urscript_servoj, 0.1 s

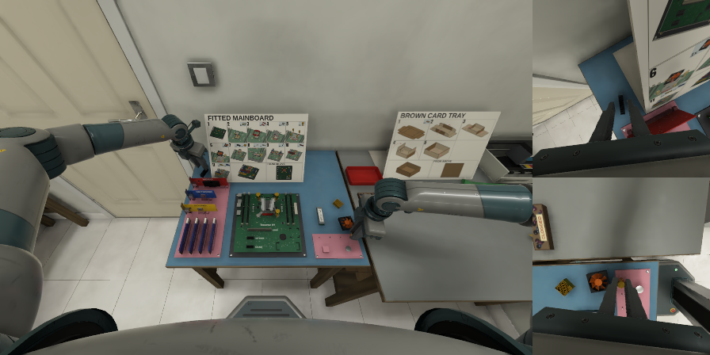R joints 67 63 -103 128 -120 72 -8, 401 -322 43, -1 0 -100, -98 18 0, 17. L joints 78 41 -102 80 -102 57 -156, 717 293 57, 20 -7 -98, -35 -94 0, 29. Torso joints 805. Base. Head 0 52. Camera 131 -1 723, 61 0 -79, 0 -100 0
servoj([1.1630, 1.1059, -1.7901, 2.2376, -2.0979, 1.2499, -0.1446]) # right
rq_move(222) # right
servoj([1.3533, 0.7086, -1.7830, 1.3942, -1.7773, 0.9982, -2.7272]) # left
rq_move(196) # left
set_torso([0.805])
set_base([0.000, 0.000, 0.0000])
set_head([-0.0011, 0.9059])

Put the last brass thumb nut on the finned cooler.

servoj([1.1788, 1.1110, -1.7815, 2.2551, -2.0759, 1.2595, -0.1519]) # right
rq_move(255) # right
set_base([0.000, 0.000, 0.0001])
